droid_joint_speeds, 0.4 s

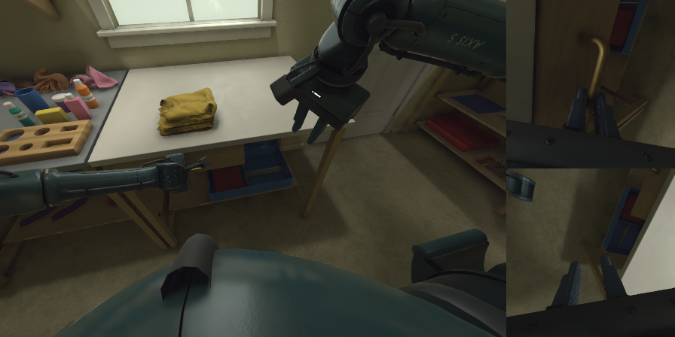R joints 103 54 -79 129 -85 98 -46, 378 -190 990, 26 -1 -97, 84 50 22, 28. L joints 77 26 -112 90 26 -56 6, 586 108 716, 70 0 -71, -71 0 -70, 12. Torso joints 301. Base. Head -14 49. Camera 105 -18 1227, 64 -16 -75, -24 -97 0

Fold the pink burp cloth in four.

[0.00, 0.00, 0.00, 0.00, 0.00, 0.00, 0.00, 0.75, 0.00, 0.00, 0.00, -0.01, 0.01, 0.00, 0.00, 0.75, 0.000, 0.000, 0.000, 0.000, 0.00, 0.00]
